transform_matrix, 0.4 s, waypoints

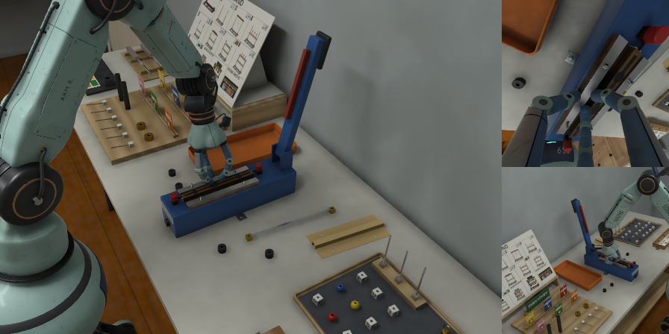R 393 89 94, 0 -27 -96, 0 -96 27, 19, tips 0 -17 147, 16 9 146, -15 9 147. Base. Camera 13 -769 863, 39 68 -62, 87 -49 0
matrix: 1.000 -0.004 0.001 0.393 -0.004 -0.963 -0.269 0.089 0.002 0.269 -0.963 0.094; gripper: 0.019; thumb: 0.000 -0.017 0.147; index: 0.016 0.009 0.146; middle: -0.015 0.009 0.147
base: 0.000 0.000 0.000

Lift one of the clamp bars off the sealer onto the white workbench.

matrix: 1.000 -0.005 -0.001 0.393 -0.005 -0.962 -0.273 0.086 0.001 0.273 -0.962 0.092; gripper: 0.000; thumb: 0.000 -0.019 0.147; index: 0.009 0.005 0.147; middle: -0.007 0.005 0.146
